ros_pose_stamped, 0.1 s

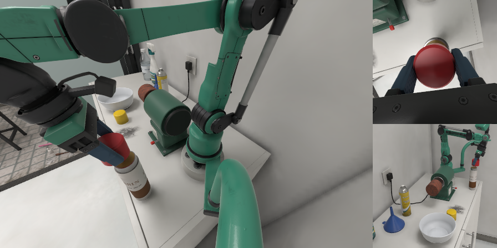R 171 134 212, -24 -19 -95, -62 79 0, 45. Camera 14 257 395, 12 -75 -65, -99 -16 0
pose: {position: {x: 0.1707, y: 0.1342, z: 0.2116}, orientation: {x: 0.322, y: -0.934, z: 0.052, w: 0.144}}
gripper: {position: 0.0453}

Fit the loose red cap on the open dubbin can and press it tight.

pose: {position: {x: 0.1645, y: 0.1291, z: 0.1936}, orientation: {x: 0.322, y: -0.934, z: 0.052, w: 0.145}}
gripper: {position: 0.0354}
